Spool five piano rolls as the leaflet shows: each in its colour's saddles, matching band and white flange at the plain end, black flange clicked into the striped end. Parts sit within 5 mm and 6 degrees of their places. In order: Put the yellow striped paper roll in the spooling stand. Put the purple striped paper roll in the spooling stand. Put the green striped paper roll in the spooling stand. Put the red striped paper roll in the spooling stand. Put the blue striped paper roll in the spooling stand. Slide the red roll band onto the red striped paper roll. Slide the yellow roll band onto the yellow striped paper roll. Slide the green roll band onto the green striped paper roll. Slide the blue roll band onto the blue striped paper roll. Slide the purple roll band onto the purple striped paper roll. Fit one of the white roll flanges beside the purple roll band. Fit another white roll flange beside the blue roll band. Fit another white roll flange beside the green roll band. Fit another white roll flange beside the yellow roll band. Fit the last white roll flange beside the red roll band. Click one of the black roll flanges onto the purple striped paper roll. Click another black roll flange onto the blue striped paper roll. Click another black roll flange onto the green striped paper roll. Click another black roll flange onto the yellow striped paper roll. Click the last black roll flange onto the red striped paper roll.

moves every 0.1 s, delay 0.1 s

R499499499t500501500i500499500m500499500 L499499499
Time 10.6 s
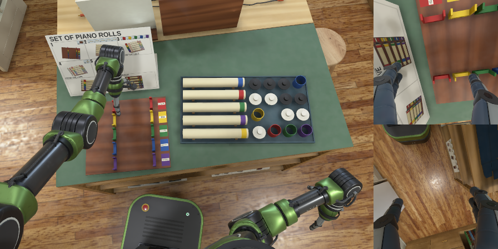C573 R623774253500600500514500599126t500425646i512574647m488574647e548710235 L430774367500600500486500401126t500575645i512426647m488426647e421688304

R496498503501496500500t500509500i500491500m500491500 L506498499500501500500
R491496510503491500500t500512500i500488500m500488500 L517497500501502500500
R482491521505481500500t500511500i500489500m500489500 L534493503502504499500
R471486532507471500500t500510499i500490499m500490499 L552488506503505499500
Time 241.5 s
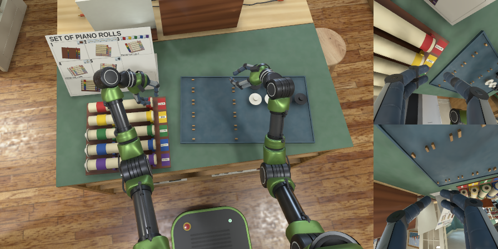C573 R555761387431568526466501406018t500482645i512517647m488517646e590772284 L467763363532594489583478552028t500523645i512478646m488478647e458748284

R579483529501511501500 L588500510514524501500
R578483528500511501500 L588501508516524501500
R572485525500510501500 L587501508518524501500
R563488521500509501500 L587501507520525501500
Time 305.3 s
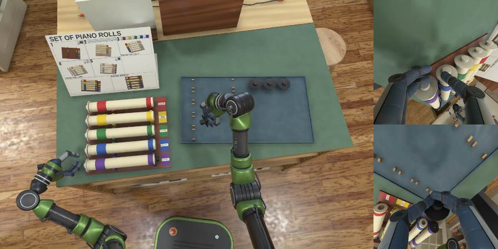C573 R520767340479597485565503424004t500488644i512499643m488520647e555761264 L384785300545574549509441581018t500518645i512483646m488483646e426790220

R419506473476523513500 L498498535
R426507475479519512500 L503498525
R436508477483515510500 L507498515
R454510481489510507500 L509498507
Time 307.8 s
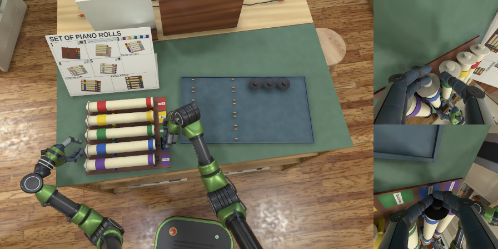C573 R479787320469581451532460414008t500486646i512503645m488519647e536761258 L386785314545575549509441581018t500518645i512483646m488483646e424788226

hold
R500499499
R499499499
R497499499
R496499499
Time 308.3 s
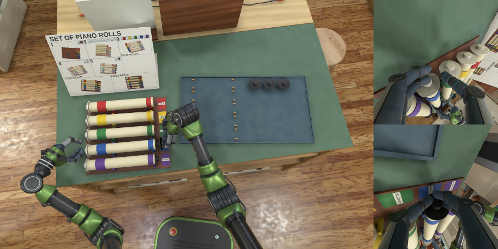C573 R478787320469582451532460414008t500486646i512503645m488519647e536761258 L386785314545575549509441581018t500518645i512483646m488483646e424788226

R496499499
R496499499
R496499499
R497500499500500501500
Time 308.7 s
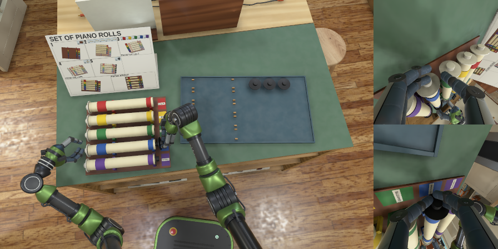C573 R477787320470582451532460414008t500486646i512503645m488519647e535761258 L386785314545575549509441581018t500518645i512483646m488483646e424788226

R498500499500500503500
R499500498500500504500
R500501498500501504500
R500500498499501504500
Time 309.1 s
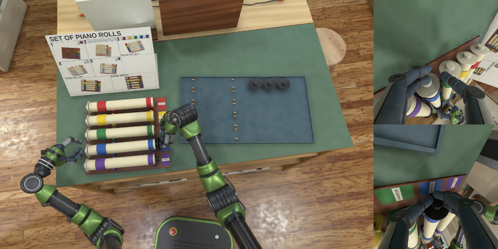C573 R476787320467581451533461414008t500486646i512503645m488519647e535761258 L386785314545575549509441581018t500518645i512483646m488483646e424788226

R500500499499500504500
R500500499499500504500
R499501499500500504500
R499501499500500504500
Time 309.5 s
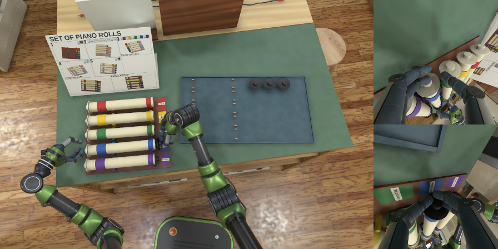C573 R475788320463579450534461414008t500486646i512503645m488519647e536762257 L386785314545575549509441581018t500518645i512483646m488483646e424788226

R498501499500500504500
R498501498500500505500
R497501498500500505500
R497501498500500504500
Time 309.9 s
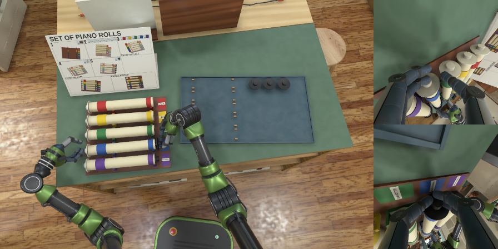C573 R474788320460577450536463414008t500486645i512503645m488519647e537762257 L386785314545575549509441581018t500518645i512483646m488483646e424788226

R497500498499500504500
R496500498
R496499499
R495499499
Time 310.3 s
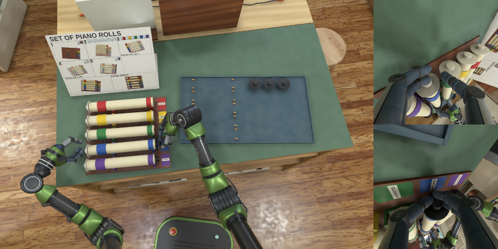C573 R473789320457575449537463415008t500486645i512503645m488519647e538763257 L386785314545575549509441581018t500518645i512483646m488483646e424788226

R495499499
R495499498
R496499498
R497499498m500492497 Lm500500501
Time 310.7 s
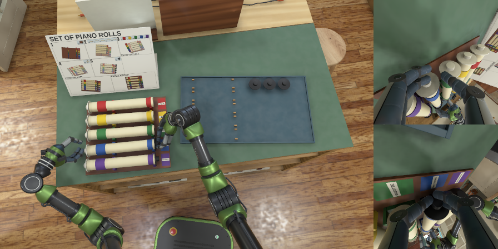C573 R471789320457575449537463415008t500486645i512503645m488519647e537763257 L386785314545575549509441581018t500518645i512483646m488483646e424788226

Rt500505498i500499499m500491497
Rt500507498i500498499m500490497
R499498498t500508497i500497498m500489496
Rt500509496i500497498m500488495
Rt500510496i500496498m500486495
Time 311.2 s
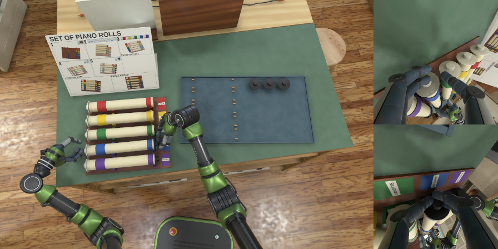C573 R471789320457575449537463415006t500487645i512501644m488519647e536762257 L386785314545575549509441581018t500518645i512483646m488484647e424788226

Rt500509496
Rt500508497 L502499499
R501499499t500506498i500499500m500489497 L501499499
Rt500502499i500501500m500496499
Rt500499500m500501500
Rt500498500i500503500m500502500
Rt500497500i500504500m500503500
Rt500495500i500505501m500504500
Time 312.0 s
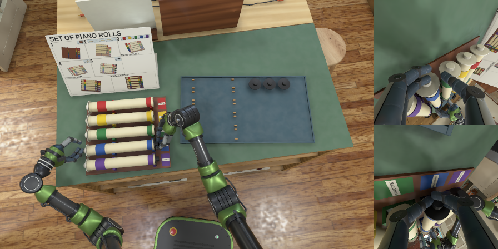C573 R471789320457575449537463415008t500486645i512501643m488522647e536762257 L386785314545575549509441581018t500518645i512483646m488484647e424788226

Rt500490501i500516503m500507500
Rt500489501i500517503m500504500 Lm500499500
Rt500489501i500515503m500499500
Rt500490501i500509502m500495500
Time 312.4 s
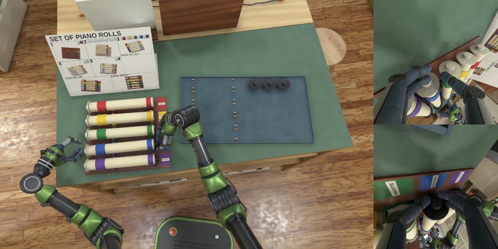C573 R471789320457575449537463415024t500481645i512515645m488527647e537762257 L386785314545575549509441581018t500518645i512483646m488484647e424788226

R500498499t500491501
R506492499
R513483501501500500500
R519465504503499500500t500496501i500501500
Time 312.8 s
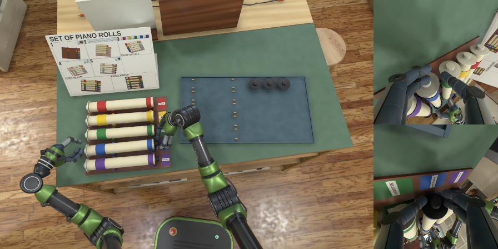C573 R472787320457575450537464415033t500472645i512521647m488522647e537763257 L386785314545575549509441581018t500518645i512483646m488483647e424788226

R525452509505497499500t500503501
R538452521511493497500t500505500
R552462533517489495500t500506500
R564473541521485493500 Lm500501500
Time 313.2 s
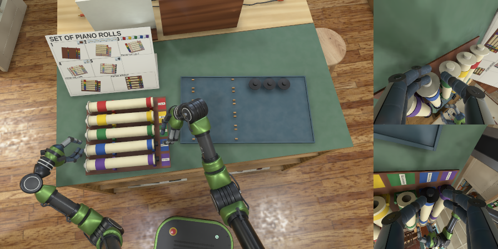C573 R481775324461579454540469414031t500474646i512522647m488522647e539760260 L386785314545574549509441581018t500518645i512483646m488483647e424788226

R570480545523483492500
R573484544524481491500
R575487543524479490500
R577489540524477489500
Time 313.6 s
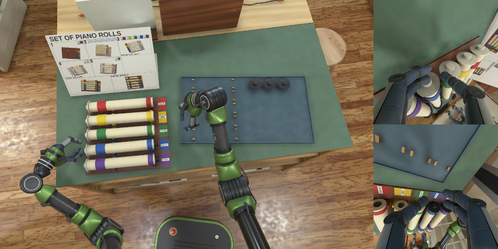C573 R506768341477593471556489418028t500477646i512522647m488522647e547754267 L386785314545575549509441581018t500518645i512483646m488483647e424788226

R578491539524476488500
R578494538525474487500
R578496537525472486500
R579497537525471485500
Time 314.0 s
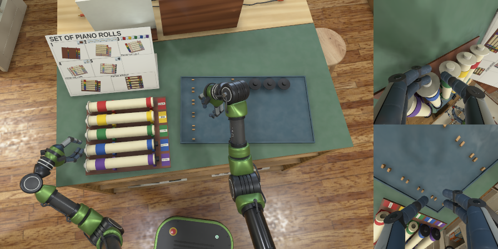C573 R531767354495600494576499435028t500477646i512522647m488522647e557752270 L386785314545575549509441581018t500518645i512483646m488484647e424788226

R579497536525471484500
R579496536526471483500
R579496536526473482500
R579495537526475481500
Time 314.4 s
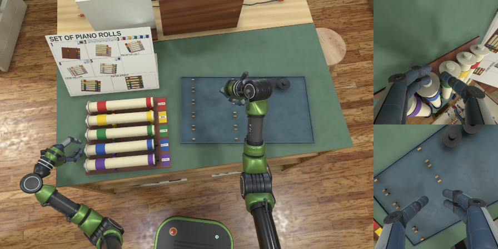C573 R553766365509598518591499459028t500477646i512522647m488522647e564752271 L386785314545575549509441581018t500518645i512483646m488484647e424788226

R579494537526477481500
R579495536527479481500
R580497535527481481500 Lm500500499
R580502533527485481500
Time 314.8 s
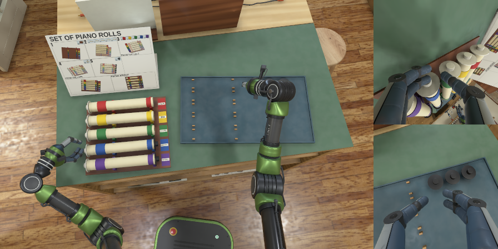C573 R578764378520585549598488481028t500477646i512522647m488522647e574753270 L386785314545575549509441581018t500518645i512483646m488484647e424788226

R579507530527488483500
R573513525526492486500 Lm500499500
R564516518523495489500 Lm500500501
R549517511518498493500
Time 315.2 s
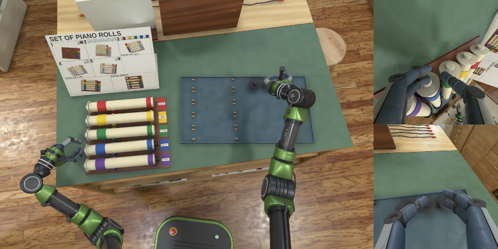C573 R602766388525564573596475489028t500477646i512522647m488522647e585755267 L386785314545575549509441581018t500518645i512483646m488484646e424788226

R535514506513500495500
R520508503
R510505500
Lm500499500
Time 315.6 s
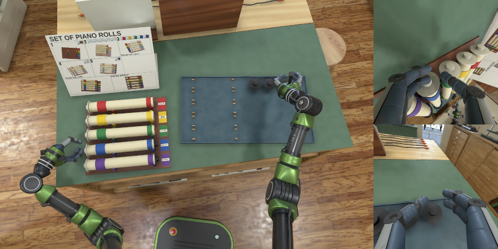C573 R613771391527552581595472486028t500477646i512522647m488522647e590758263 L386785314545575549509441581018t500518645i512483646m488484647e424788226

R502500499
hold
hold
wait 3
R500510499
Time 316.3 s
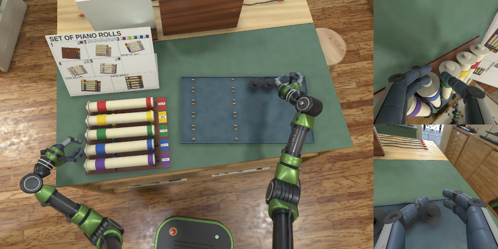C573 R614771391528551581595472485028t500477646i512522647m488522647e590758263 L386785314545575549509441581018t500518645i512483646m488483646e424788226

R500522500501499501500
R500533500
R500536499
R501532499
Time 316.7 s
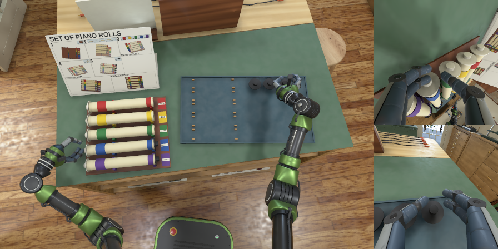C573 R613778392527551582595473486028t500477646i512522647m488522647e590759262 L386785314545575549509441581018t500518645i512483646m488483647e424788226

R500525498t500505500i500495500m500496500
R500515498t500506500m500495500
Rt500506500i500495500m500495500
R501503499t500506500i500494500m500495500
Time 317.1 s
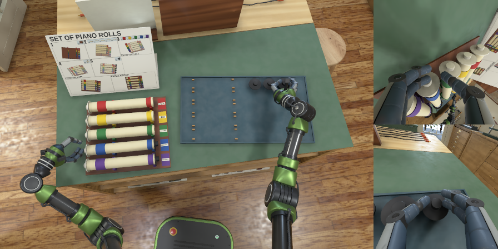C573 R613785392527551582595473486020t500481646i512518647m488519647e589761261 L386785314545575549509441581018t500518645i512483646m488483647e424788226

R501501499t500506500i500495500m500494500 Lm500501500
Rt500501500i500494500m500499500
Ri500494500m500499499
Ri500494500 Lm500499500
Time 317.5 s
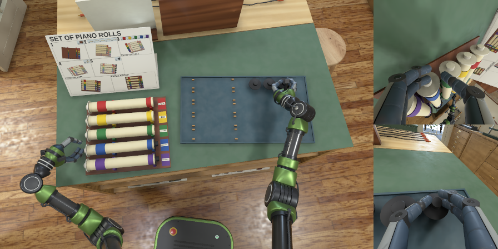C573 R613786392527551582595473486014t500484646i512511647m488518648e589761261 L386785314545575549509441581018t500518645i512483646m488484646e424788226

Ri500494500 Lm500499500
Rt500502499i500499499m500498499
Rt500507498i500497498m500494498
Rt500511496i500494497m500490497
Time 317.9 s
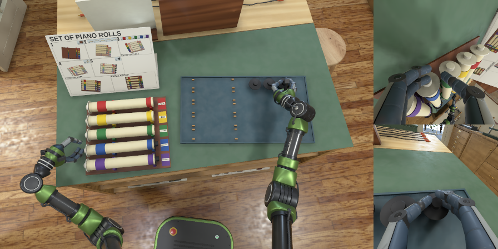C573 R613786392527551582595473486011t500485646i512507646m488519647e589761261 L386785314545575549509441581018t500518645i512483646m488483647e424788226

R501498499t500514494i500492496m500488496
R501488499t500512495m500487496
R500474499t500508497i500498499m500487496
R496452499498500502500t500503499i500503501m500489496 Lm500501500
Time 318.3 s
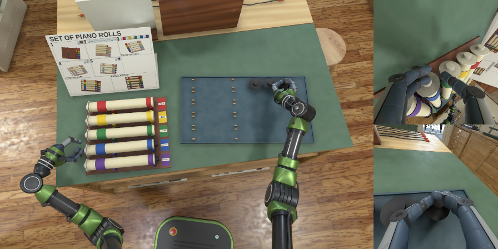C573 R613783392527551582595473486004t500489644i512500643m488520647e589761261 L386785314545575549509441581018t500518645i512483646m488483647e424788226

R487438499495501505500t500502500i500504502m500490497
R466439497488504513500
R444450494481507520500
R427466489476511525500
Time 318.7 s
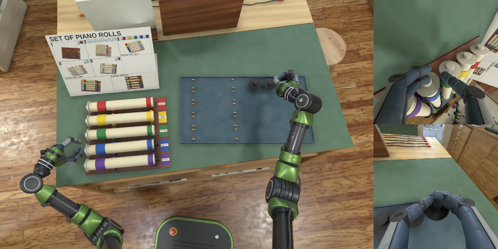C573 R607768391524559577597479486008t500486645i512503644m488519647e589757265 L386785314545575549509441581018t500518645i512483646m488483647e424788226

R418479484473513526500t500506498
R415490478472514526500t500507497i500499500m500491497
R415496474473515525500t500508496i500498499m500489496
R415500471473516523500t500509496i500497499m500488496
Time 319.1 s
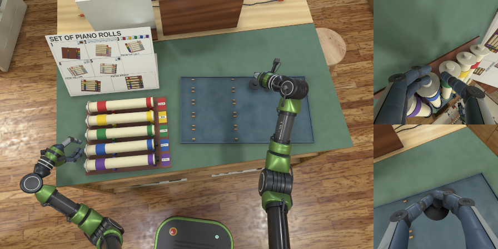C573 R582762386513583554597501475007t500487645i512504645m488519647e581749272 L386785314545575549509441581018t500518645i512483646m488484647e424788226

R416502470473517521500t500509496i500497498m500487495
R417504467473519520500t500510496i500496498m500485495
R417505466473520519500
R418504465473521518500
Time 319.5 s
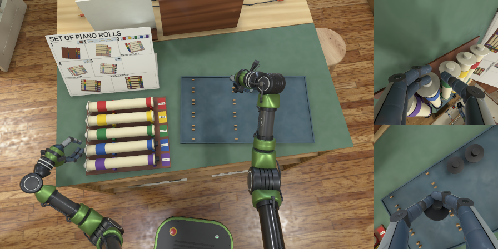C573 R554763376500597526588513455005t500488645i512500643m488519647e570746274 L386785314545575549509441581018t500518645i512483646m488484647e424788226

R418503464473523517500i500499500 L500499499
R419502463473524516500 L494499502
R418502463473525515500 L488499508
R418503464473525515500 L488498522
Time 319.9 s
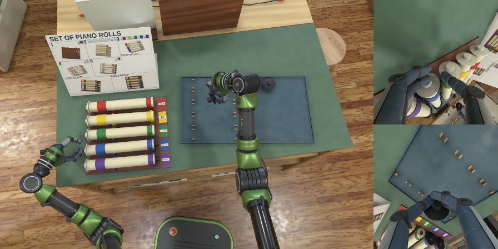C573 R528765364484599499572511431004t500488644i512499643m488519647e559746274 L385785314545575549509441581018t500518645i512483646m488484647e423787226

R418505464473525514500 L492499535
R419507464473524514500 L496499540
R421510465474522513500 L499499538
R428511466476518512500 L503498528
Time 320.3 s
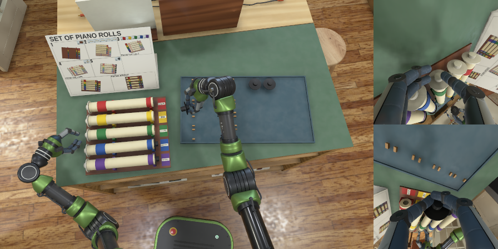C573 R498767352464590475547494412004t500488644i512499643m488519647e546747272 L381785326545575549509442581018t500518645i512483646m488484647e418783233

R437512470480515511500 L507498517
R454514476486510508500t500507497i500501500m500486495 L509498508
R471514482t500503499i500504501m500489496 L511498504
R485510489t500502500i500505502m500490497
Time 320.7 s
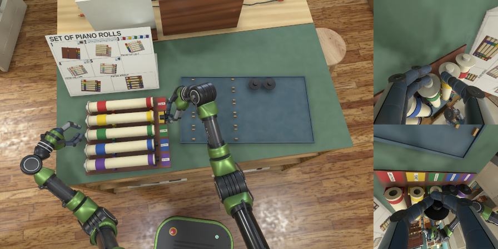C573 R481771344453581465537482409005t500488645i512500643m488519647e541748269 L383785331545575549509442581018t500518645i512483646m488484647e418782236

R493505494499501501500
R498502497m500491497
Rt500505498m500492497
hold
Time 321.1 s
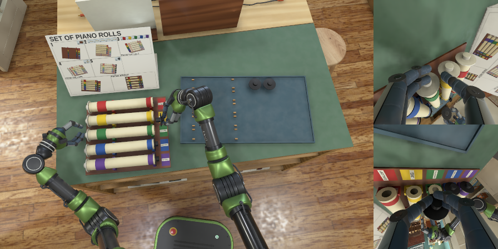C573 R479773342451580464536481409008t500486646i512504645m488518647e540750268 L385785331545575549509441581018t500518645i512483646m488484647e419782236

hold
hold
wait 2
R501507496497500496500
R500516492494500492500
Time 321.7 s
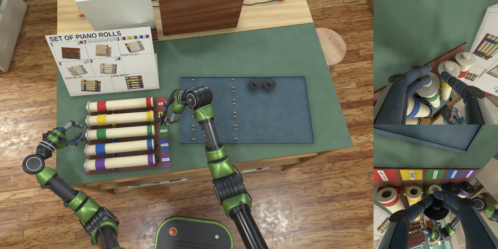C573 R479773342451580464536481409008t500486645i512504645m488518647e540750268 L385785331545575549509441581018t500518645i512483646m488484647e419782236

R500527488491499488500
R499532486489499486500
R499530487490499487500
R498524489492500489500t500506498i500499500m500491497
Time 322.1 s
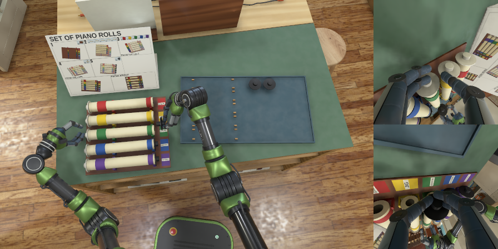C573 R479780339460581457534470411008t500486645i512504645m488518647e537747268 L385785331545575549509441581018t500518645i512483646m488484647e419782236

R497516492495500493500t500504498i500500501m500492497
R495509494
R496505496t500504499
hold
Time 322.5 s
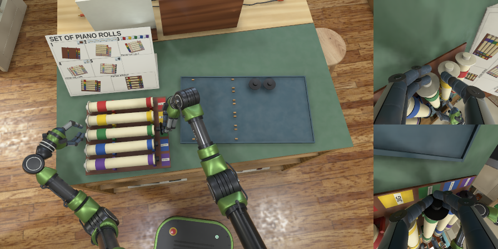C573 R478787337468581451531460414008t500486645i512504645m488518647e534744269 L385785331545575549509441581018t500518645i512483646m488484647e419782236

hold
hold
hold
R500498499
R498498499
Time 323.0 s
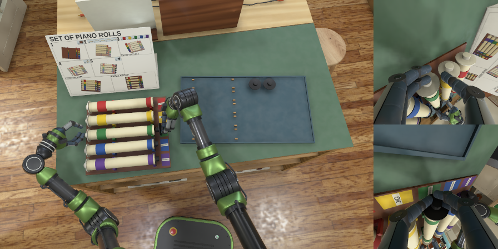C573 R477787337468581451531460414009t500486646i512504646m488518647e534743269 L385785331545575549509441581018t500518645i512483646m488484647e419782236

R497498499
R496499498
R496499498
R496499498
